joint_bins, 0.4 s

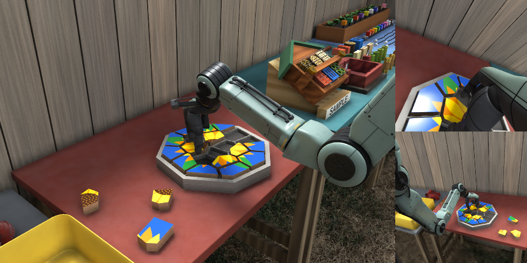R joints 2 18 91 -21 -78 34, 690 -80 69, 1 0 -100, 79 -61 1, 41, tips 19 15 149, 19 97 150, 8 52 83, -13 50 73. Torso joints 727. Base. Camera 96 667 606, 54 -70 -47, -79 -61 0

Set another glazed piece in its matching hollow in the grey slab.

117 130 131 156 137 78 90 128 128 128 128 128 128 128 128 131 128 127 132 128 128 128 128
